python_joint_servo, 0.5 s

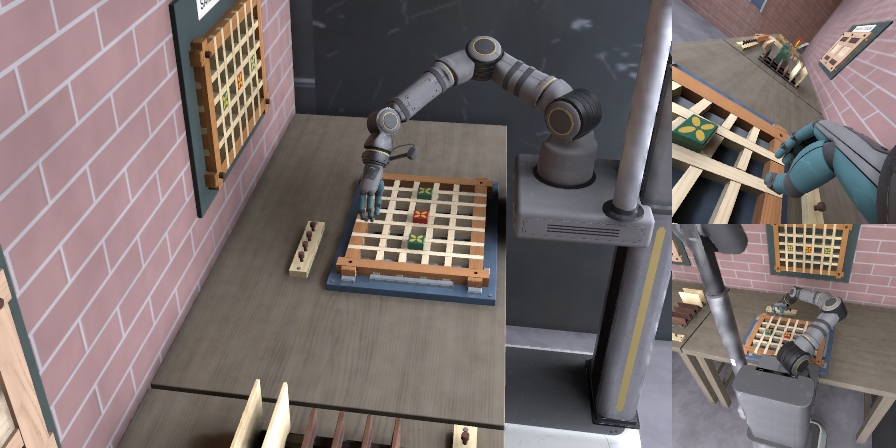R joints 36 69 71 93 -38 38 -40, 502 210 86, -7 10 -99, 31 95 7, 21, tips 13 22 104, 18 55 105, 3 57 105. Torso joints 587. Base. Camera 281 1778 1072, 16 -83 -54, -98 -18 -2
arm.servo_j([0.632, 1.211, 1.241, 1.626, -0.664, 0.662, -0.690])
arm.gripper.move(0.021)
arm.move_thumb(0.013, 0.022, 0.104)
arm.move_index(0.018, 0.055, 0.105)
arm.move_middle(0.003, 0.057, 0.105)
torso.move(0.587)
base.move(0.000, 0.000, 0.000)

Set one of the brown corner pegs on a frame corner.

arm.servo_j([0.358, 1.251, 1.012, 1.148, -0.720, 0.624, -0.456])
arm.move_thumb(0.013, 0.023, 0.105)
arm.move_index(0.018, 0.056, 0.105)
arm.move_middle(0.003, 0.056, 0.105)
